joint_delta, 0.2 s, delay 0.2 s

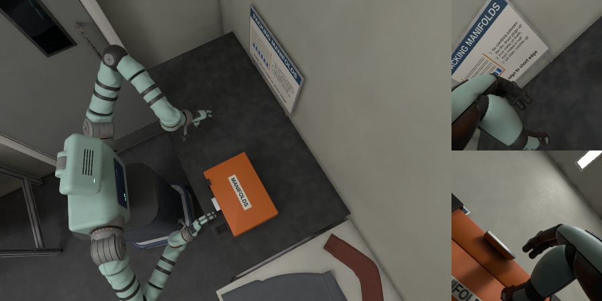R joints 4 53 -39 127 -82 -56 140, 431 -193 97, 94 26 -20, 20 5 98, 55, tips 13 5 104, 18 73 106, 3 73 105. L joints 144 65 -126 126 -130 77 -91, 494 190 221, 13 5 -99, -92 -36 -14, 44, tips 12 -11 104, 18 -68 105, 3 -68 105. Torso joints 224. Base. Camera 542 -351 1319, 1 34 -94, 97 -23 -7

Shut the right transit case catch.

R481550545461484489604501t499500500i500500500m500500500 L500500500500500500500499t500500500i500500500m500500500 B500500500
